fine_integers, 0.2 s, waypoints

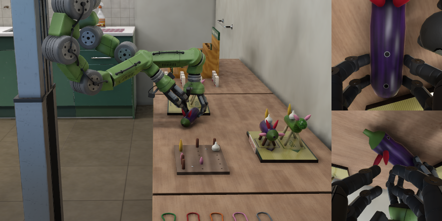R 496 74 109, 67 8 -74, -29 94 -16, 16, tips 18 -16 147, 18 16 147, -18 15 147, -18 -15 146. L 553 145 39, -1 -2 -100, -91 41 0, 43, tips 19 29 146, 18 -30 146, -18 -30 146, -18 29 147. Base. Camera 357 -1936 646, 3 96 -27, 100 -3 0
49615,7430,10886,-4348,23654,-536,1640,1833,-1593,14687,1842,1647,14693,-1842,1541,14671,-1842,-1539,14644,55255,14541,3865,16991,-26172,205,4290,1887,2909,14580,1842,-2981,14585,-1842,-2999,14623,-1842,2913,14668,0,0,0

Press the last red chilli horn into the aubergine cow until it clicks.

49614,7591,10771,-4346,23649,-533,503,1833,-1005,14686,1842,1055,14694,-1842,1025,14672,-1842,-1040,14643,55229,14524,3936,16987,-26165,214,2803,1874,321,13590,1642,528,13185,-2042,406,13418,-2042,-382,13451,2,0,-1
